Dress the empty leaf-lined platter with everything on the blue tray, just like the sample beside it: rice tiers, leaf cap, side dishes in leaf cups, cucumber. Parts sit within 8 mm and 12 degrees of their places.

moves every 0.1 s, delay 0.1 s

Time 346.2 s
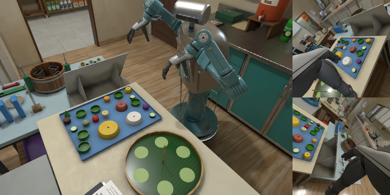C541 R487633538500600500402500482096t515488623i521606624m504606625e507602614 L536641454500600500598500518096t515512623i521394624m504394625e603643430

hold
R500499500
R500497500 L500501500
R501495500e497503498 Le505497501
R501493500e496502497 Le508494501
R501491500e498499497 Le510492502
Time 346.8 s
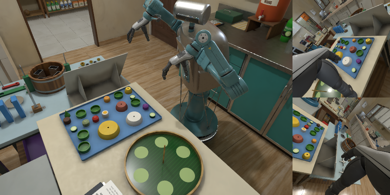C541 R487632538500600500402500482096t515488623i521606624m504606625e507602614 L536641454500600500598500518096t515512623i521394624m504394625e604643430

R501488500e500496498 Le511491502
R500487500e501494498 Le512490502
R500484500e502492498 Le514488503
R500483500e502490498 L500501500e515486503
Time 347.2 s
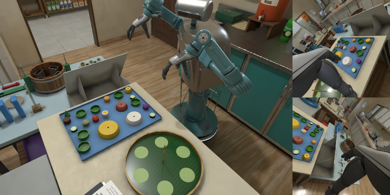C541 R488627538500600500402500482096t515488623i521606624m504606625e507600612 L536641454500600500598500518096t515512623i521394624m504394625e608639431

R500482500500500501500e503489498 Le516485503
R500481500e504487498 Le516484503
R500480500e504486498 Le515483503
R500478500e505484498 Le516481503
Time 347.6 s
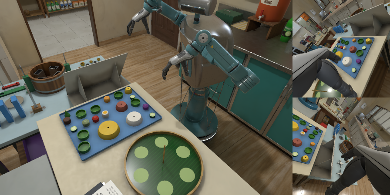C541 R488620538499600500402499482096t515488623i521606624m504606625e508596612 L536641454500600500598500518096t515512623i521394624m504394625e614633432

R501477500e505483498 Le515479504
R500477500e506483498 Le515479503
R499477500e505484497 Le513480503
R499477500e505484497 Le511480503
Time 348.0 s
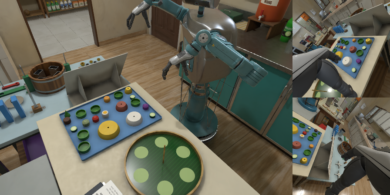C541 R488610538499600500402499482096t515488623i521606624m504606625e511589611 L536641454500600500598500518096t515512623i521394624m504394625e620625434

R500477500e505483497 Le511479502
R500478500e505483498 Le511478502
R500479500e505483498 Le509479502
R499480500e505484498 L500500500e507481501
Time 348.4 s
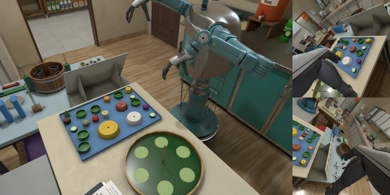C541 R488600538499600500402499482096t515488623i521606624m504606625e513582609 L536641454500600500598500518096t515512623i521394624m504394625e625616435

R500481500e504486497 Le506483501
R499481500e504487497 Le505484501
R500483500e503488497 Le504485501
R500485500e503490497 Le503487501
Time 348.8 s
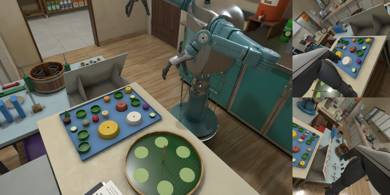C541 R488592538499600500402499482096t515488623i521606624m504606625e515576608 L536641454500600500598500518096t515512623i521394624m504394625e627609435

R500487500500500499500e502492497 L500499500e503488500
R499490500e502495496 Le503490500
R499491499e501496497 L500498500e502492500
R499494500e501499497 Le502494500
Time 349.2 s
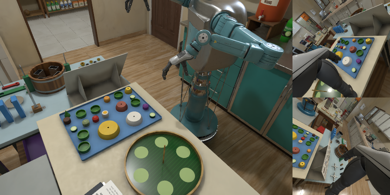C541 R488587538500600500402500482096t515488623i521606624m504606625e516572607 L536641454500600500598500518096t515512623i521394624m504394625e629604435

R500495500e500502498
Re500502498
hold
hold
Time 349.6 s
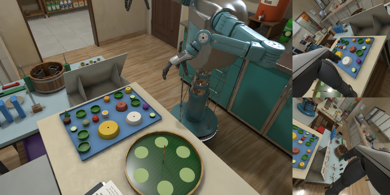C541 R487585538500600500402500482096t515488623i521606624m504606625e516573606 L536641454500600500598500518096t515512623i521394624m504394625e629602435

hold
hold
hold
B504502498
B514506495
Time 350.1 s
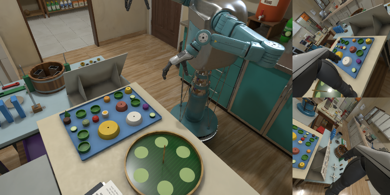C541 R487585538500600500402500482096t515488623i521606624m504606625e516572606 L536641454500600500598500518096t515512623i521394624m504394625e629602435

B526511491
B537516488
B545520485
B552522482
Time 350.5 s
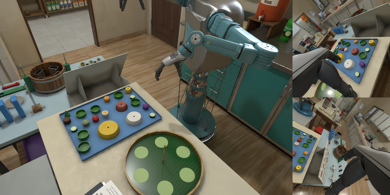C541 R478585535500600500401500484096t515488623i521606624m504606625e507572602 L525641450500600500599500516096t515512623i521394624m504394625e617602429

B556524480
B558525480
B558524480
B556523481
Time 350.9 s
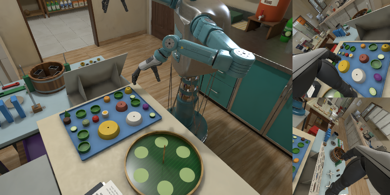C541 R454585528500600500401500490096t515488623i521606624m504606625e488572594 L496641440500600500599500510096t515512623i521394624m504394625e587602415

B550521483
B542518485
B533514488
B523510492
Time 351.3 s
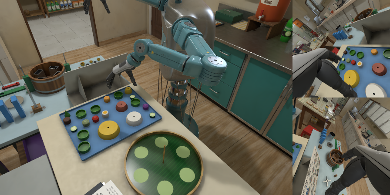C541 R431585523500600500400500495096t515488623i521606624m504606625e469572587 L468641433500600500600500505096t515512623i521394624m504394625e558602403

B512505496
hold
hold
hold
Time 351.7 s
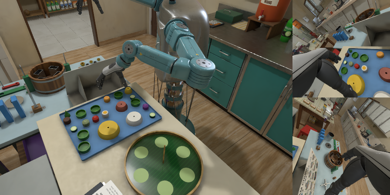C541 R425585522500600500400500497096t515488623i521606624m504606625e463572586 L460641432500600500600500503096t515512623i521394624m504394625e549602400

hold
hold
hold
hold
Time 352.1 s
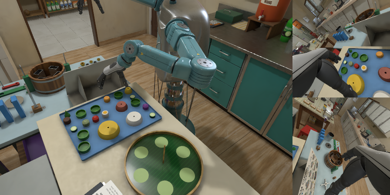C541 R425585522500600500400500497096t515488623i521606624m504606625e464572586 L461641432500600500600500503096t515512623i521394624m504394625e550602400

hold
hold
Lt500501499i500498499
Lt500508497i500491496m500495498
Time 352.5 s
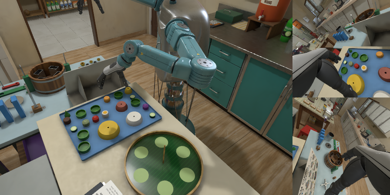C541 R425585522500600500400500497096t515488623i521606624m504606625e463572586 L461641432500600500600500503096t515512623i521394624m504394625e550602400

Lt499515492i500485491m500486492
Lt500520487i500479485m500484489
Lt501517487i500484488m500485489
Lt500510491i500490491m500491492
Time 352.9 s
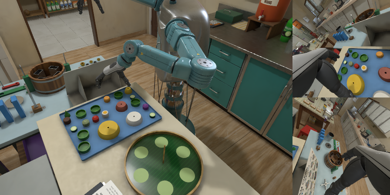C541 R425585522500600500400500497096t515488623i521606624m504606625e463572586 L461641432500600500600500503096t515526616i521381617m504382618e550602400

Li500495495m500492493
Lt500501498m500495496
Lt500500499i500499499
L500500499t500500499
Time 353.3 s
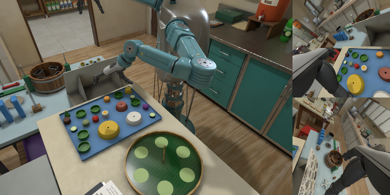C541 R425585522500600500400500497096t515488623i521606624m504606625e463572586 L461641432500600500600500503096t515536607i521370607m504370609e550602400

L500500495500499500500
L500499489500498501500
L500499482500496501500e508508502
L500500475500494502500e511513503
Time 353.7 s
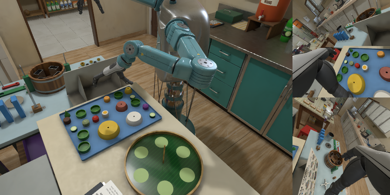C541 R425585522500600500400500497096t515488623i521606624m504606625e463572586 L461641430500600500600500505096t515536606i521370607m504370608e551603400

L501502470501494502500e513517504
L503505466502493502500e513522506
L504509466503493502500e512526507
L503512468504493502500e508532509
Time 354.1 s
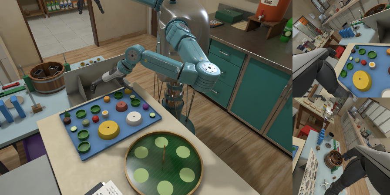C541 R425585522500600500400500497096t515488623i521606624m504606625e463572586 L461641418497600502599503513096t515536606i521370607m504370608e556609402

L502517472505495502500e505535510
L500522477507496502500e501537512
L497526484508498502500e496538513
L492527492508500502500e490538514
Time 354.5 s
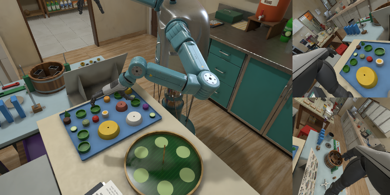C541 R425585522500600500400500497096t515488623i521606624m504606625e463572586 L462648407494599509598504521096t515536606i521370607m504370608e558623406

L488528500508502502500e486536515
L485527507508503502500e483533515
L483524512508504502500e481530515
L482520514507505502500e481525514
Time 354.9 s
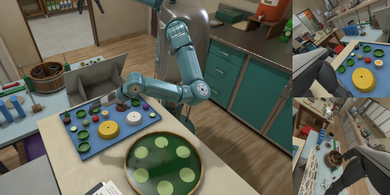C541 R425585522500600500400500497096t515488623i521606624m504606625e463572586 L457659406491597521598505520096t515536606i521370607m504370608e552638412

L483515515505505502500e482519512
L486511513504504502500e486514509
L490507510503503502500e490510507
L494503506e494506504
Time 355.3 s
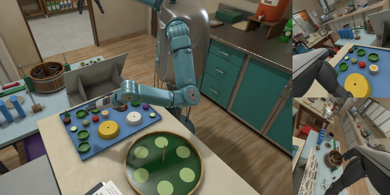C541 R425585522500600500400500497096t515488623i521606624m504606625e463572586 L451666413490595530599506514096t515536606i521370607m504370608e545646417

hold
L500500500500500500500
hold
hold
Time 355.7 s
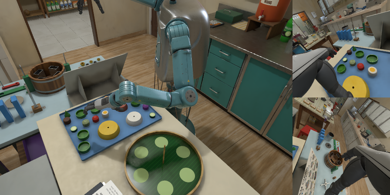C541 R425585522500600500400500497096t515488623i521606624m504606625e463572586 L449667414490594531599507512096t515536606i521370607m504370608e543648418

L500495500
L501494500t500497503i500503503m500503503
L501511500t500492507i500509507m500509507
L501534501t500490509i500507506m500507506
L500548501t500496503i500503501m500502500
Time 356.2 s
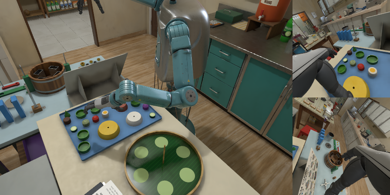C541 R425585522500600500400500497096t515488623i521606624m504606625e463572586 L449667414490594531599507512096t515533609i521374610m504373612e543648418

L500548501t500503498i500501501m500502501
L500539500t500501500i500504503m500505504
L501528500t500498502i500503503m500504504
L500515500i500504503m500503503
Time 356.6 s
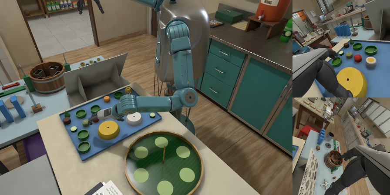C541 R425585522500600500400500497096t515488623i521606624m504606625e463572586 L449686414490594532599507512096t515530612i521378614m504378615e545654423

L500505500t500497502
Lt500497501
Li500503501m500503501
Lt500490504i500508503m500505501
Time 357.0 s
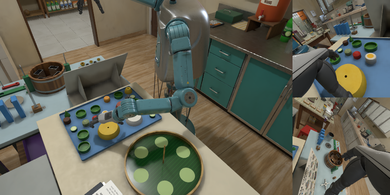C541 R425585522500600500400500497096t515488623i521606624m504606625e463572586 L449690414490594531599507512096t515525615i521382617m504381618e545655425

L500504500t500499500i500500501m500501500
L500511500t500496502i500501501m500501500
L500518501t500504498i500496498m500497499
L500522500t500503499
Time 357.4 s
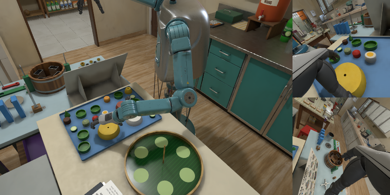C541 R425585522500600500400500497096t515488623i521606624m504606625e463572586 L449693414490594532599507512096t515521617i521385618m504384619e545655425

L500521500
L500516500
L500510500
L500504500
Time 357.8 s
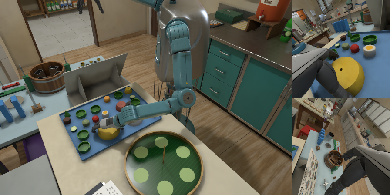C541 R425585522500600500400500497096t515488623i521606624m504606625e463572586 L449700415490594532599507512096t515524616i521383617m504382618e544657427

hold
hold
L500500500t500496503i500503503m500504503
hold
Lt500496502i500505503m500505503
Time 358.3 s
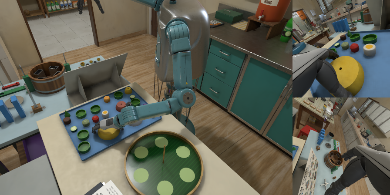C541 R425585522500600500400500497096t515488623i521606624m504606625e463572586 L449701415490594531599507512096t515522618i521384618m504384619e544657428

Lt500497502i500507504m500505503
Li500506504m500505503
Lt500497501i500506503m500504503
Lt500495502i500507503m500505503
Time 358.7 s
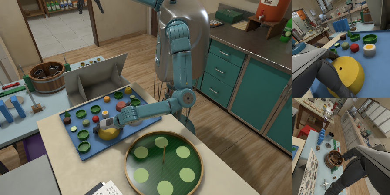C541 R425585522500600500400500497096t515488623i521606624m504606625e463572586 L449701415490594531599507512096t516521619i521390623m504389623e544657428

Lt500493504i500504502m500506502
L500502500500501500500i500499500m500507501
Lt499499500i500499500m500506501
hold
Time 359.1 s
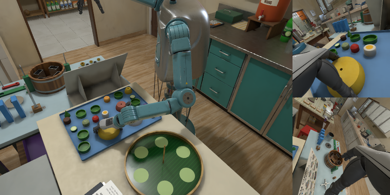C541 R425585523500600500400500497096t515488623i521606624m504606625e463572586 L449700414490594531599507512096t516519621i521392623m504393625e544657427

L501502501t499491503i500505502m500501500
Lt499482506i500510504m500503501
Lt500473507i500515504m500506501
Lt500472506i499516504m500508501
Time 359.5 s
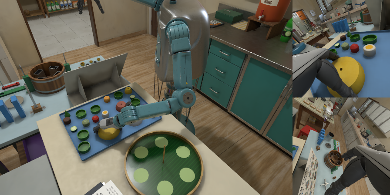C541 R425585523500600500400500497096t515488623i521606624m504606625e463572586 L449700415490594531599507511096t516516622i521394624m504394625e544657427

L500501500t500474505m500509501
L500500500t500476505i499516504
L500499500
L500493500
L500484500
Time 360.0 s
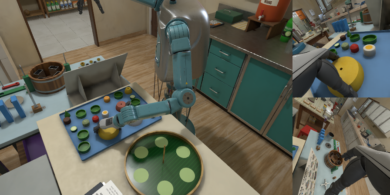C541 R425585522500600500400500497096t515488623i521606624m504606625e463572586 L449700415491594531599506511096t516512623i521395624m504395625e544657427

L504472497500498501500
L511461492500496500500
L519456486500494500500
L527458481500493500500
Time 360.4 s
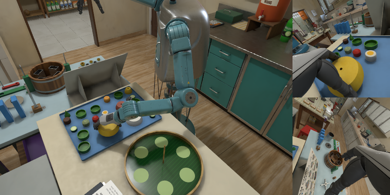C541 R425585522500600500400500497096t515488623i521606624m504606625e463572586 L451690413489594531599507514096t516511623i521395625m504396625e547654425

L534464478500491500500t501480504i500516504m499508501
L538468475500489500500e526495504
L540473473501488500500
L542478471501488500500
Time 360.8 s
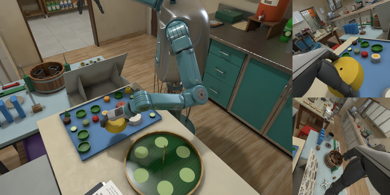C541 R425585522500600500400500497096t515488623i521606624m504606625e463572586 L464674404485595529596507527096t515512623i521396625m504396625e558651424

L543481470500487500500
L544484470500487499500
L544486470500487499500
L544488469500487500500
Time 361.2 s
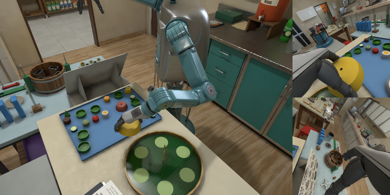C541 R425585522500600500400500497096t515488623i521606624m504606625e463572586 L482666392480594526590507544096t515512623i521396625m504397626e568649427

L545491468500487500500
L546493468500487500500
L545495469500487499500
L544497470500487499500
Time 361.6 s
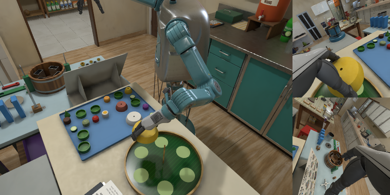C541 R425585522500600500400500497096t515488623i521606624m504606625e463572586 L500662379475594522580507560096t515512623i521396625m504397626e575648431

L538500474500488500500
L529503481500491500500
L517504488499495499500
L507502495499498499500
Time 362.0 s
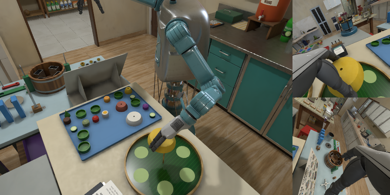C541 R425585522500600500400500497096t515488623i521606624m504606625e463572586 L516662368471594518569507572096t515512623i521396625m504397626e579646433

hold
hold
hold
L500500500t502480504
L500502500
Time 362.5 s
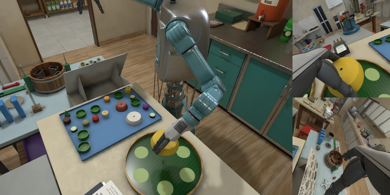C541 R425585522500600500400500497096t515488623i521606624m504606625e463572586 L518663367472594517568507573096t515512623i521396625m504397626e580646434

L501505501
L501507501
L501509500
L500512500
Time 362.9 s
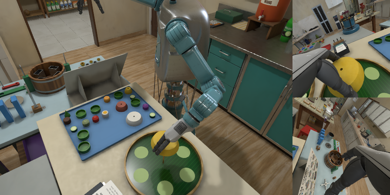C541 R425585522500600500400500497096t515488623i521606624m504606625e463572586 L518665367472594517568507573096t516513623i521397625m504397626e580647435

L500516500
L500523500
L500531500
L500537500
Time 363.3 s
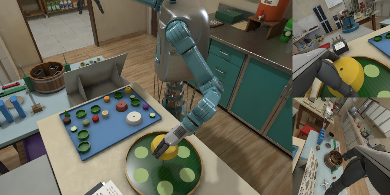C541 R425585522500600500400500497096t515488623i521606624m504606625e463572586 L518672367472594517568507573096t516513623i521397625m504397626e579649437

L500539500
L500539500
L501539500
L500533500
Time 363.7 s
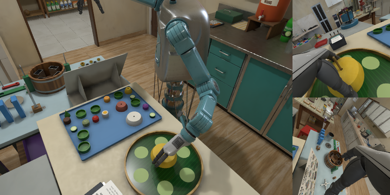C541 R425585522500600500400500497096t515488623i521606624m504606625e463572586 L518686367472594517568507573096t516513623i521397625m504397626e576654440

L500524500
L500514500t500480504i499514503m500506501
hold
hold
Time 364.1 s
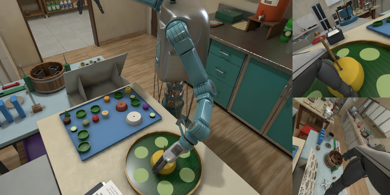C541 R425585522500600500400500497096t515488623i521606624m504606625e463572586 L518699367472594517568507573096t516513623i521397625m504398626e573657442

hold
L500501500t500485503i500510502m500504500
Lt500495501i500503501m500501500
Lt500501500i500499500m500499500
Lt500501499i500499500m500499500
Lt500502499i500499500m500498500
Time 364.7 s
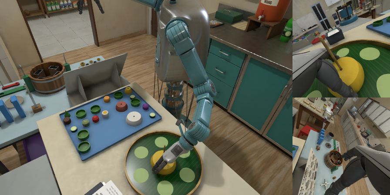C541 R425585523500600500400500497096t515488623i521606624m504606625e463572586 L518699367472595517568507573096t516515622i520395625m504397626e573657442

Lt500502499i500499500m500497500
Lt500504497i500491496m500493497
Lt499508495i500488493m500491494
Lt499505496m500492495
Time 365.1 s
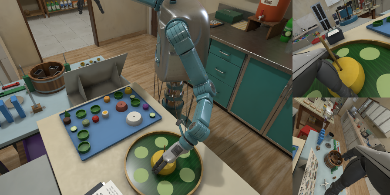C541 R425585522500600500400500497096t515488623i521606624m504606625e463572586 L518699367472594517568507573096t516518620i521392623m504393625e573657442

Lt502501499i501497497
Lt502498501i501501500
Lt499498501
Lt501500500i500501501
